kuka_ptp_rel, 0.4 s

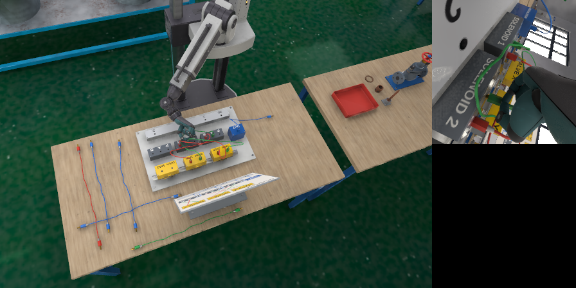R joints 53 65 67 -97 67 -9, 555 -351 895, 89 -32 -34, 34 94 1, 0, tips 17 41 103, 20 50 100, 7 33 70, -8 29 64, -17 31 57. Torso joints 709. Base. Camera 1194 -564 2276, -38 23 -90, 36 93 9

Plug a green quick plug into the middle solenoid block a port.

PTP_REL {A1 0.06, A2 0.86, A3 -3.7, A4 -0.46, A5 0.15, A6 1.13}
GRIP(0.1)
SET_index({index_x -0.2, index_y -1.2, index_z 0.1})
